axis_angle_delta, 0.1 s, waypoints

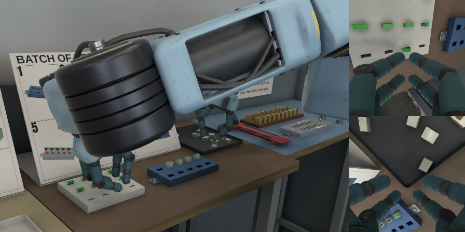R 410 -229 60, 26 9 -96, -85 -45 -27, 37, tips 19 -26 111, 19 27 111, -19 17 131, -19 -17 131. L 430 169 56, -14 -47 -87, -25 -84 49, 5, tips 19 11 131, 19 -11 132, -19 -11 131, -19 10 131. Base. Camera 2 727 394, 46 -84 -27, -86 -50 8

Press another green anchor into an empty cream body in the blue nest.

right position: -0.3 -4.5 -1.3; rotation: 0.35 0.70 -0.63 23.5; gripper: 3.6; thumb: 0.0 0.0 0.0; index: 0.0 -0.1 -0.1; middle: 0.0 0.0 -0.1; ring: 0.0 0.0 0.0
left position: 0.0 0.0 -0.1; rotation: -0.91 0.32 -0.27 0.5; gripper: 0.6; thumb: 0.0 -0.1 0.0; middle: 0.0 0.0 0.0; ring: 0.0 0.0 0.0
base: 0.0 0.0 0.0
